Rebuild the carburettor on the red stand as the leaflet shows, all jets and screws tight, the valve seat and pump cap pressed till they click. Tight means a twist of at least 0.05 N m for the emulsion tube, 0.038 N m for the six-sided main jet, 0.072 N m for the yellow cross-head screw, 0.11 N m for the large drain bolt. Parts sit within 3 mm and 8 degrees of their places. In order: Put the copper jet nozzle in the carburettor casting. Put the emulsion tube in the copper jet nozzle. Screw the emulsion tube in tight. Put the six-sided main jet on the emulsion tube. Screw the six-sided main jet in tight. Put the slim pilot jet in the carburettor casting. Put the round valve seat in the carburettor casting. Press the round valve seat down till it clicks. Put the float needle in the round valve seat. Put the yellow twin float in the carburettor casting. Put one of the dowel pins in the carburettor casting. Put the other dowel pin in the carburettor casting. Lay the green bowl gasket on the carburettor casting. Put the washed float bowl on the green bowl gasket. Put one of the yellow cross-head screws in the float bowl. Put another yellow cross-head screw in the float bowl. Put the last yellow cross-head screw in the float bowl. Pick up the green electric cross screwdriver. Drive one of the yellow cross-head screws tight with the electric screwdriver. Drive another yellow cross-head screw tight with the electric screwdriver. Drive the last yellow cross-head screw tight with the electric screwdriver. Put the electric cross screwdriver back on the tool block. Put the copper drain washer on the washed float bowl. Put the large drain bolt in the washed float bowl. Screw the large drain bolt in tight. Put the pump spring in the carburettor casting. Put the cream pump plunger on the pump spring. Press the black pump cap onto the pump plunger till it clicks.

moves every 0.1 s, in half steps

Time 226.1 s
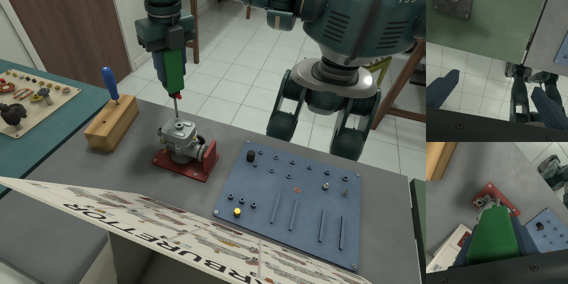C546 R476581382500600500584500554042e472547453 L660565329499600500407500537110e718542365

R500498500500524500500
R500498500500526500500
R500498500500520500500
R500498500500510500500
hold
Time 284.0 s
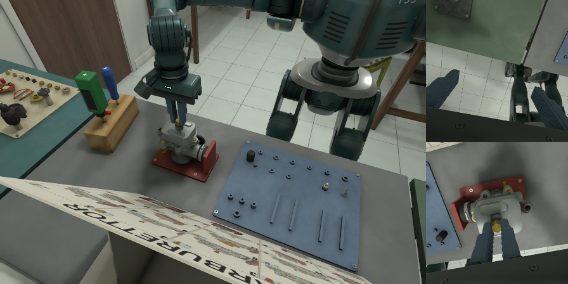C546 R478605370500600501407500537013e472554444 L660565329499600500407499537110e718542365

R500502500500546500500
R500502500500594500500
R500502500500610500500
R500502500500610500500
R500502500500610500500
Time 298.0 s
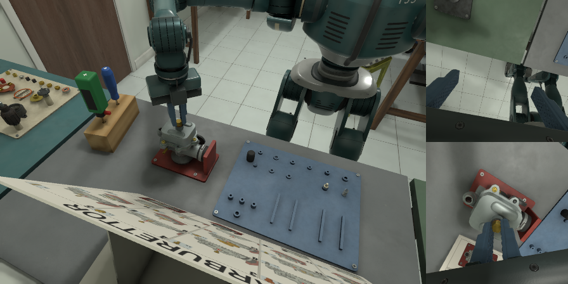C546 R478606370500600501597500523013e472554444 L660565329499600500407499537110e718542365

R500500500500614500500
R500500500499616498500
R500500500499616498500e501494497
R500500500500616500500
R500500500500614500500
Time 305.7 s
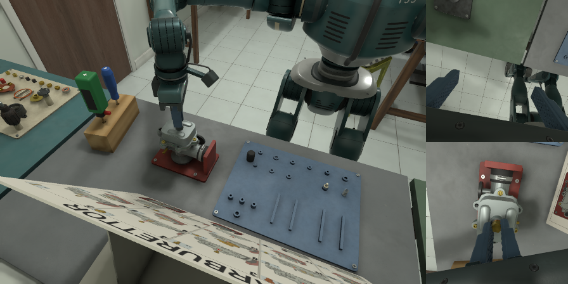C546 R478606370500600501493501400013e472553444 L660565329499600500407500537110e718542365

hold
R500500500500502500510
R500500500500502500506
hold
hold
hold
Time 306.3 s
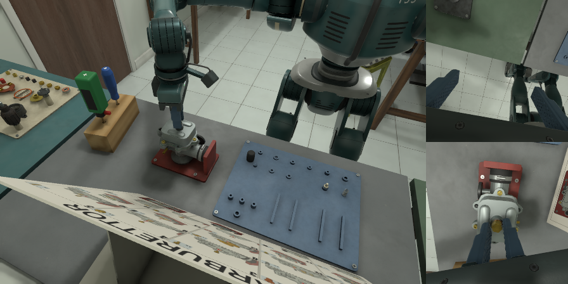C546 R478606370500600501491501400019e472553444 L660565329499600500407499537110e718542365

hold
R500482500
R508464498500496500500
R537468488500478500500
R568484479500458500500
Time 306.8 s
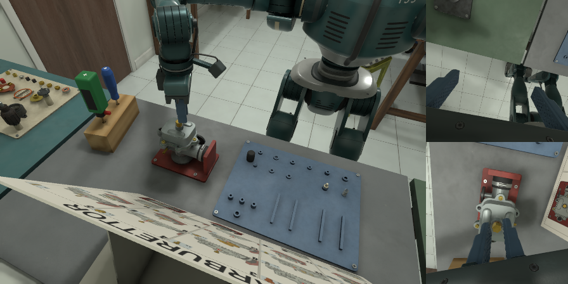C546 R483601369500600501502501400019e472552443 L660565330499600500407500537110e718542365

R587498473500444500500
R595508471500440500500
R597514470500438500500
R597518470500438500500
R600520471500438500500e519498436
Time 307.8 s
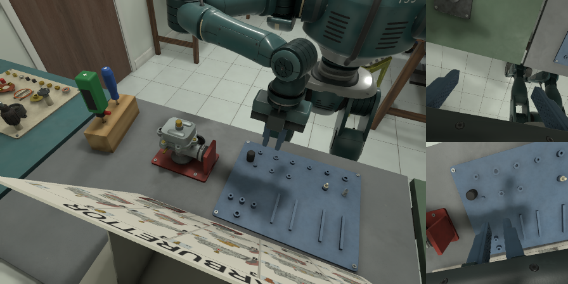C546 R536610353499600501593501463019e484553409 L660565329499600500407500537110e718542365

R595526471499440498500
R594526472499440498500
R595526471500438500500
R595526471500438500500
R597526470499438498500
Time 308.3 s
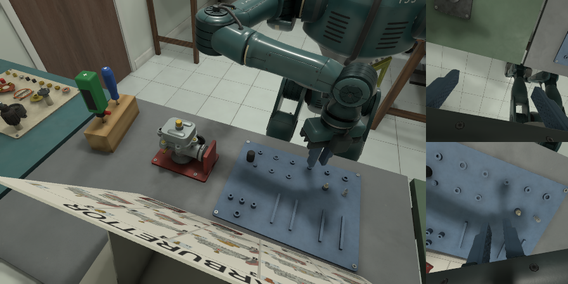C546 R563618345499600501598500521019e501557390 L660565329499600500407500537110e718542365

R593526470499440498500
R584526475497446499500
R572526478497452499500
R548532484500468500500
R529538492500484500500
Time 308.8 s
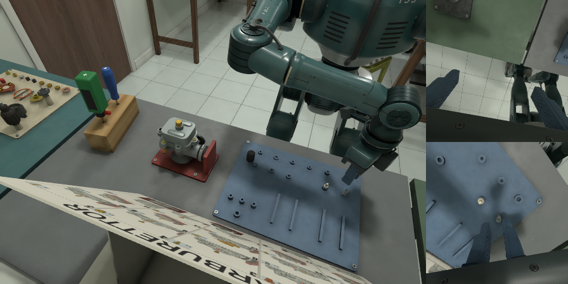C546 R581626339499600501581500559019e519562380 L660565329499600500407500537110e718542365

R512534496
R502526499
R500514500499500498500
hold
hold
hold
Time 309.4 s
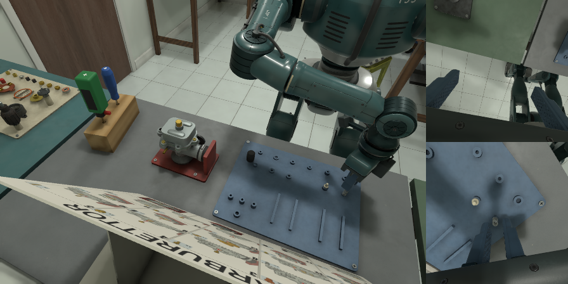C546 R582631339500600501580500560019e520565380 L660565329499600500407500537110e718542365

hold
R497508495
R498516492501500502500
R499520494
R500518496
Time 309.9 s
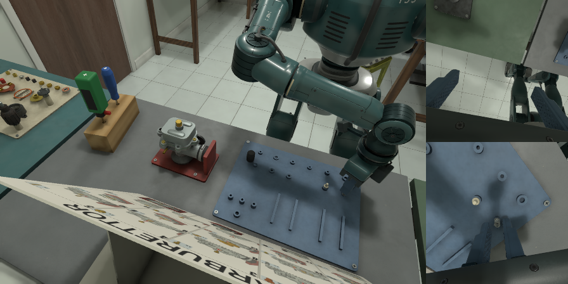C546 R582634338499600501580500560019e522566379 L660565329499600500407499537110e718542365

R499514498
R500510500
R500506500
hold
hold
R501500502500500500496
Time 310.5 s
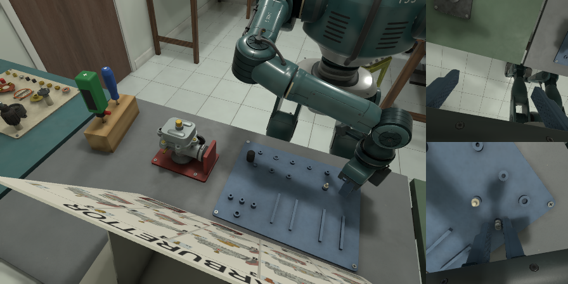C546 R582636338499600501580500560019e522568379 L660565329499600500407499537110e718542365

hold
R500500500500500500496
hold
R500500500500500500497
hold
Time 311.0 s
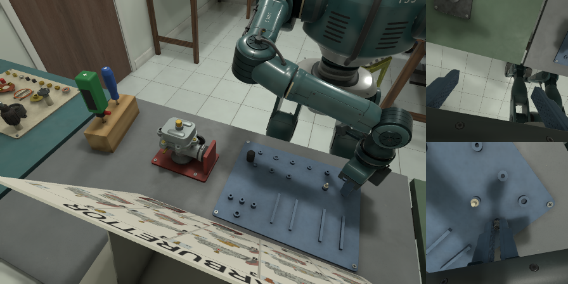C546 R582636338499600501580500560009e522568379 L660565329499600500407499537110e718542365

hold
hold
R500500500500500500497
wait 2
R500480500
R498458501
R484436504500498500500
R465426511500496500500
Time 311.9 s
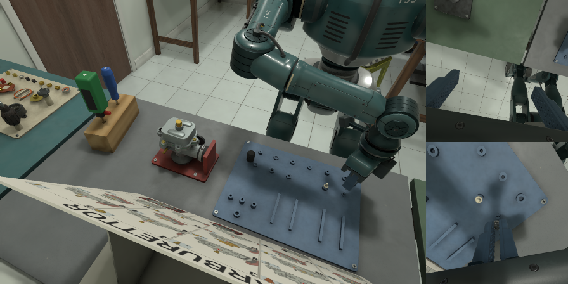C546 R581627338499600501579500561009e520563380 L660565329499600500407499537110e718542365

R437438521500492500500e440456527
R414458529500488500500
R404472532500488500500
R402474533500488500500
R402472533501488502500
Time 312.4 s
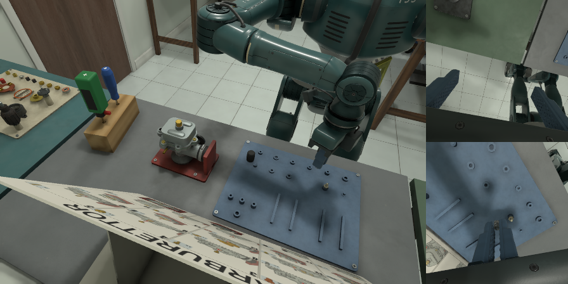C546 R558615345500600500573500568009e500555391 L660565329499600500407499537110e718542365

R402474533503488501500
R404474532502488499500
R402474533500488500500
R402474533501488502500
R404474532501488502500
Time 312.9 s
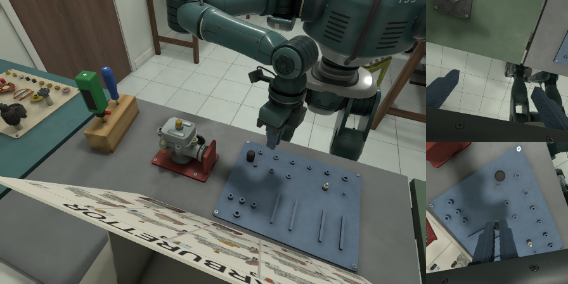C546 R531608354500600500565500576009e483553411 L660565330499600500407499537110e718542365

R403472530500488500500
R404472532500488500500
R402474533501488502500
R402476533501488502500e480490566
R401476531500488500500
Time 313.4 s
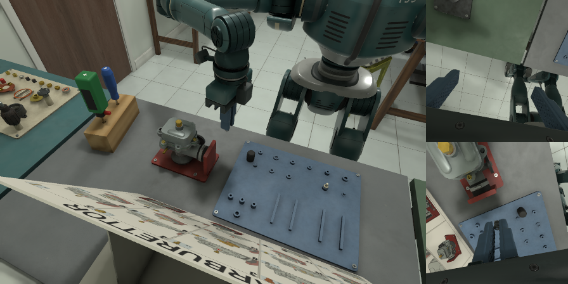C546 R505601363500600500555500583009e474552431 L660565329499600500407499537110e718542365

R401480531500488500500
R400488534501488502500
R400492534501488502500
R404494532500488500500
R407498530500488500500
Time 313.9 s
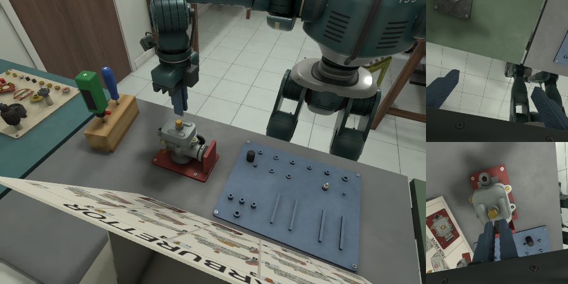C546 R477597372501600500545500589009e472553445 L660565329499600500407499537110e718542365

R425504525501490502500
R444510518501492502500
R469520509
R485530506
R496534502
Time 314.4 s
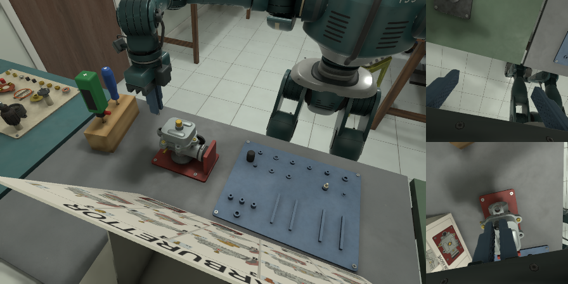C546 R464601376500600500540499592009e472554450 L660565329499600500407499537110e718542365

R500534500
R502534499
R500534500
R500530500
R500522500
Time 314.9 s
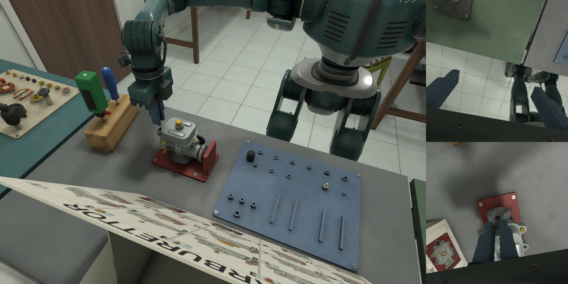C546 R464610376500600501540499592009e471557450 L660565329499600500407500537110e718542365

R500512500
hold
hold
R502500499
R502504499
R502508499
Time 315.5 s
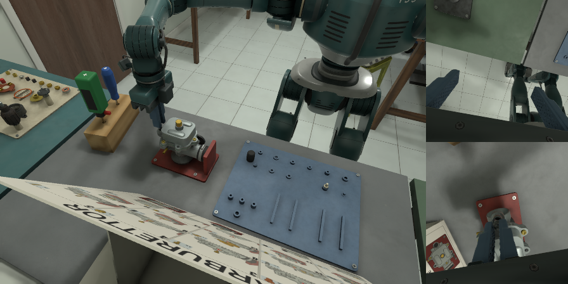C546 R464612376500600500540500592009e471557450 L660565329499600500407500537110e718542365

R501508502
R501506502
R500504500499500498500
R500506500e500494500 Le500500500
R500508500
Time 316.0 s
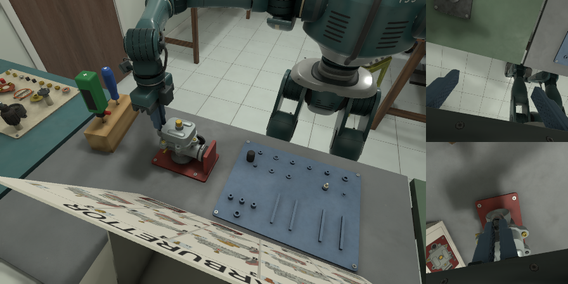C546 R464614376501600500540499592009e471557450 L660565330499600500407500537110e718542365

R499504498
R500504500
R500506500
R500508500
R500506500
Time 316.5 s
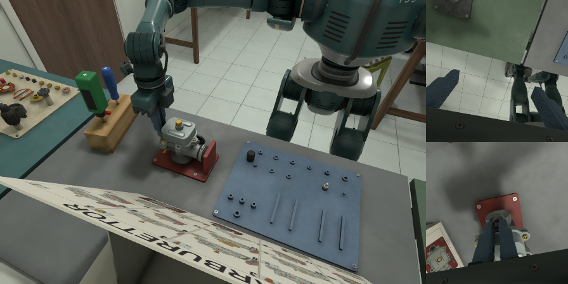C546 R464616376501600500540500592009e471557450 L660565329499600500407500537110e718542365

R500506500
hold
R500502500
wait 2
R500502500500500500504
hold
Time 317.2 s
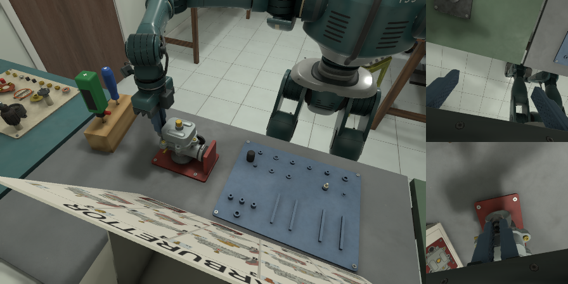C546 R464616376501600500540500592013e471557450 L660565329499600500407499537110e718542365

hold
hold
R500500500
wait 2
R500482500
R500458500
R502430499
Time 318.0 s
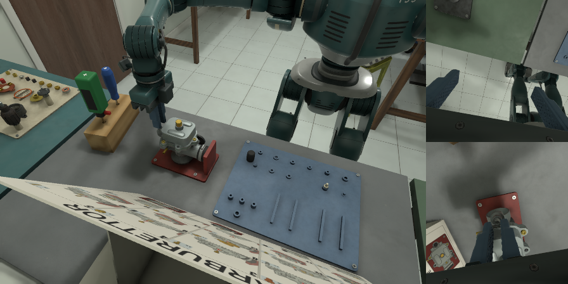C546 R464611376501600500540500592013e471557451 L660565329499600500407500537110e718542365

R510418497502498499507
R545442486502488499500
R579478475501478502500
R594500469501474502500
R596510468500472500500e504490460
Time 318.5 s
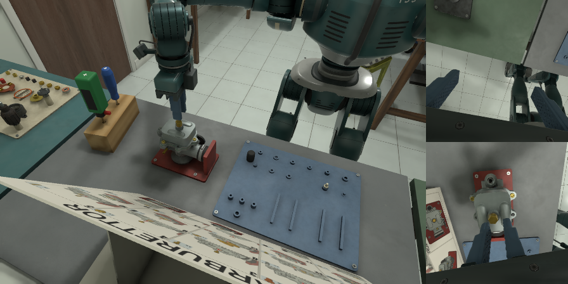C546 R482601371500600501525499597020e472554445 L660565329499600500407500537110e718542365

R598514467499472498500e505492457
R599514469500472500500
R599520469502472499500
R596524468502474499500
R596524468499474498500
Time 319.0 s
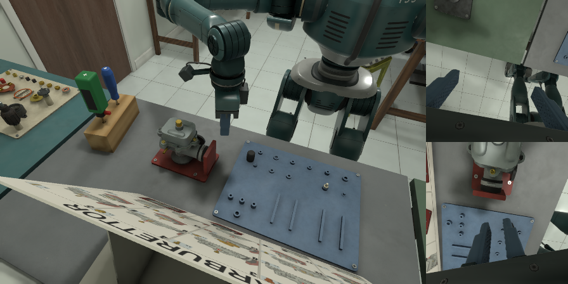C546 R509606362500600501498499600020e475553430 L660565329499600500407500537110e718542365

R597526470499472498500
R594526469500472500500
R594526469500474500500e534504426
R596524468499474498500e538504429
R597524470499472498500e546504427
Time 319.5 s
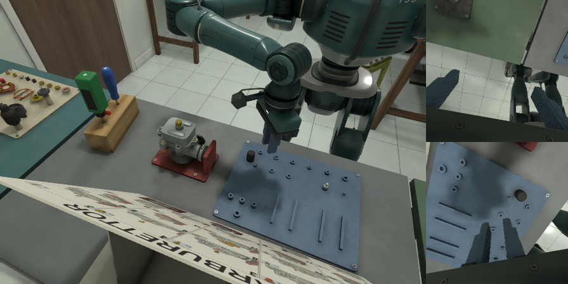C546 R535613354500600501473499596020e483555410 L660565329499600500407500537110e718542365

R595526471500472500500e552512426
R596526468500474500500e557516428
R596526468499474498500e562512432
R593526470500474500500e564512440
R587524473498474501500
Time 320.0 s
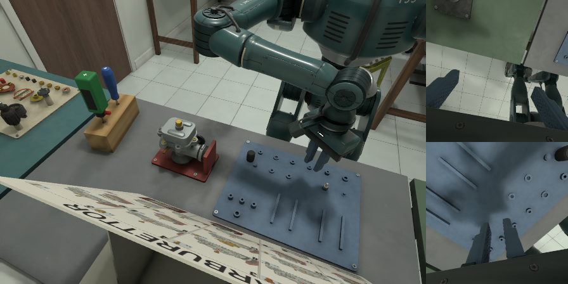C546 R561620346500600502449498586020e500558391 L660565329499600500407500537110e718542365

R577528476497476499500
R553534481499484498500
R530538489500492500500
R513534495
R504526498
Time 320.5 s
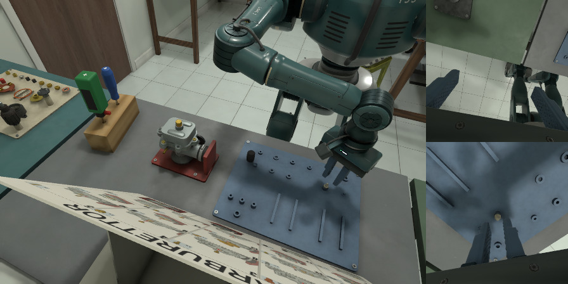C546 R572629342499600501440499580020e511563384 L660565329499600500407500537110e718542365

R500514500
hold
hold
hold
R498510501
R499520503499500498500
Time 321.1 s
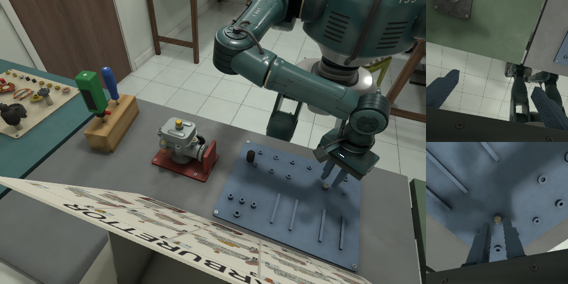C546 R572632342499600501440499580020e511565384 L660565329499600500407499537110e718542365

R499522503
R498518501
R500516500
R500514500
hold
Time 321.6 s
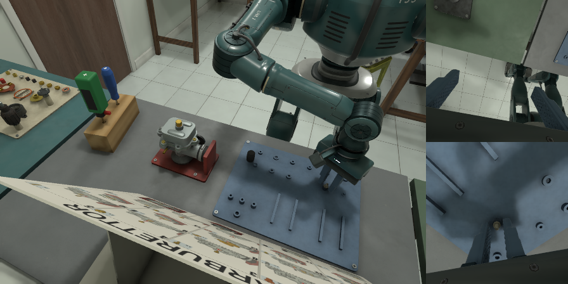C546 R571636343500600500440500580020e511568384 L660565329499600500407499537110e718542365

hold
R500500500500500500496
hold
R500500500500500500496
R500500500500500500496
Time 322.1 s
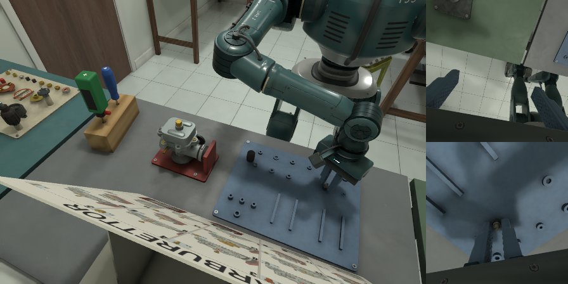C546 R571636343500600500440500580012e511568384 L660565329499600500407499537110e718542365

hold
R500500500500500500497
hold
R500500500500500500497
hold
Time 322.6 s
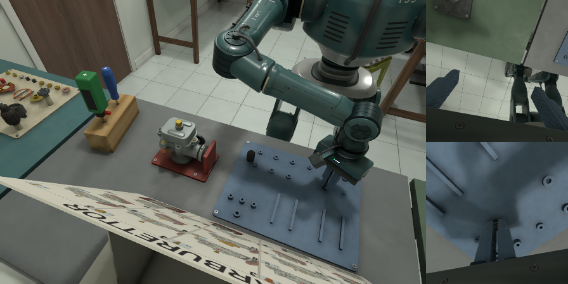C546 R571636343500600500440500580005e511568384 L660565329499600500407500537110e718542365

hold
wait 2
R500478500500500500505
R498454501
R483432506498504501500
R463422512500510500500
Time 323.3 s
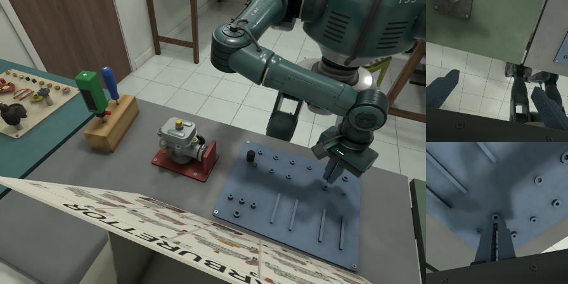C546 R570627343500600500441500581005e509563385 L660565329499600500407499537110e718542365

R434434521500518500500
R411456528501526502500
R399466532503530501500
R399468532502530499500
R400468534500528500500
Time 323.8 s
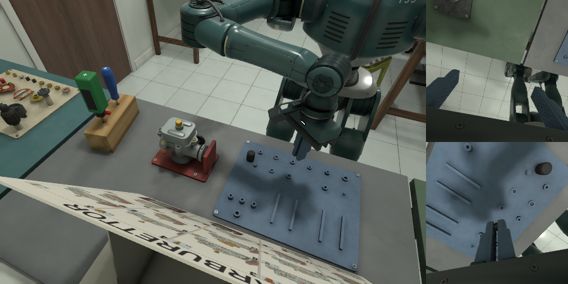C546 R547614350500600500462500592005e491556400 L660565329499600500407499537110e718542365

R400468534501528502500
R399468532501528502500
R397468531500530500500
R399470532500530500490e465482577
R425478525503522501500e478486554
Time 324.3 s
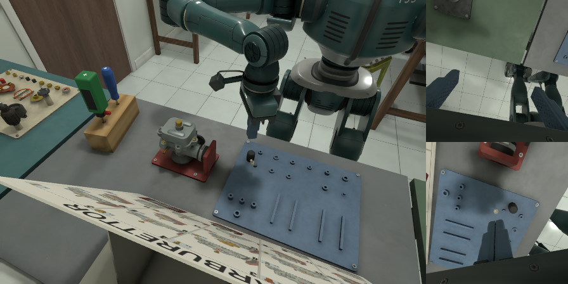C546 R519605359500600500489500599000e478553421 L660565329499600500407499537110e718542365

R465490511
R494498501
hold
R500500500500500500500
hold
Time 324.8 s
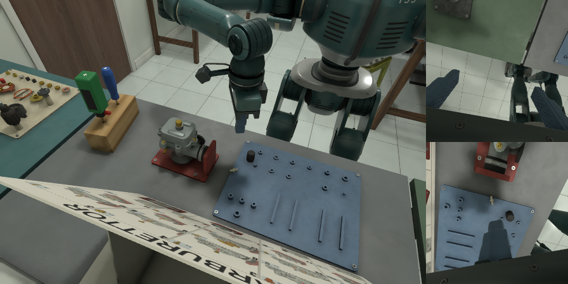C546 R515604360500600501493499600000e477552424 L660565329499600500407499537110e718542365

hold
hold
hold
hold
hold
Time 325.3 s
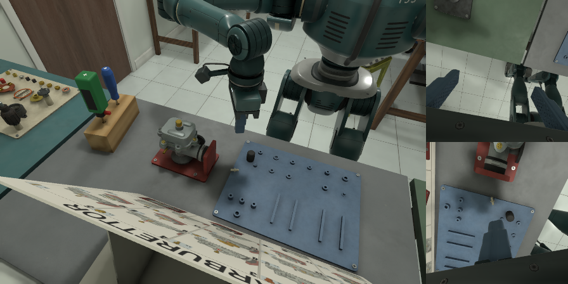C546 R515604360500600501493499600000e477552424 L660565329499600500407500537110e718542365

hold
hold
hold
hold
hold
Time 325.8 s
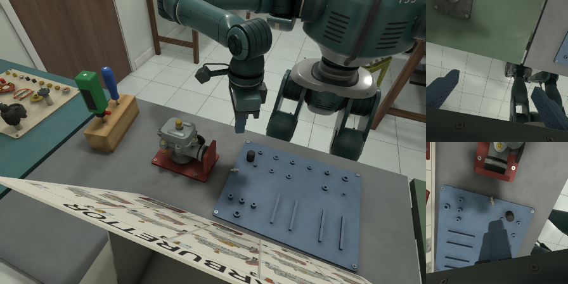C546 R515604360500600501493499600000e477552424 L660565329499600500407500537110e718542365

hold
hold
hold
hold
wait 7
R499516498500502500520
